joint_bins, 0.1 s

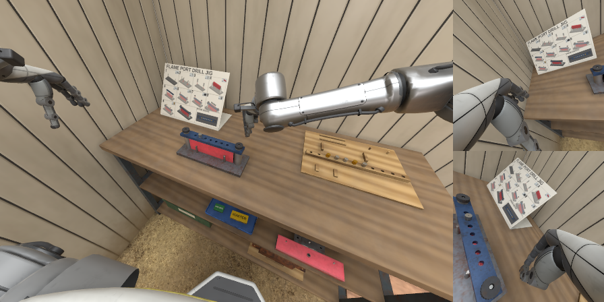R joints 102 40 -95 112 61 -59 86, 636 57 144, 0 0 -100, 93 37 0, 3, tips 16 36 134, 17 62 135, 7 49 68, -11 46 60. L joints -10 81 49 129 79 -102 46, 415 562 284, 0 0 -100, -94 -35 0, 104, tips 9 10 133, 25 -112 135, 6 -113 135, -11 -113 131. Torso joints 659. Base. Camera 134 22 511, 70 17 -69, 24 -97 0

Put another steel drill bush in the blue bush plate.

130 118 131 122 131 124 130 0 128 128 128 128 128 128 128 128 128 128 128 128 128 128 128 128 128 128 128 255 128 128 128 128 128 128 128 128 128 128 128 128 128 128 128 128
